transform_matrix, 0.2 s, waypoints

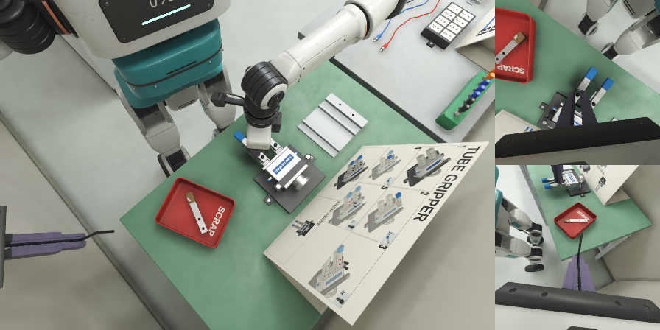R 404 -364 142, 16 55 -82, 96 -28 0, 4. L 385 73 69, 1 0 -100, -82 57 0, 13. Base. Camera 605 -102 703, -28 20 -94, 51 86 3
right matrix: 0.229 0.961 0.157 0.404 0.788 -0.278 0.549 -0.364 0.571 -0.002 -0.821 0.142; gripper: 0.004
left matrix: -0.567 -0.824 0.006 0.385 -0.824 0.567 0.001 0.073 -0.005 -0.004 -1.000 0.069; gripper: 0.013
base: 0.000 0.000 0.000

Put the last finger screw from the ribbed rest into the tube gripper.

right matrix: 0.229 0.961 0.157 0.404 0.788 -0.278 0.550 -0.364 0.572 -0.002 -0.821 0.141; gripper: 0.000
left matrix: -0.131 -0.991 0.005 0.385 -0.991 0.131 0.004 0.073 -0.005 -0.004 -1.000 0.069
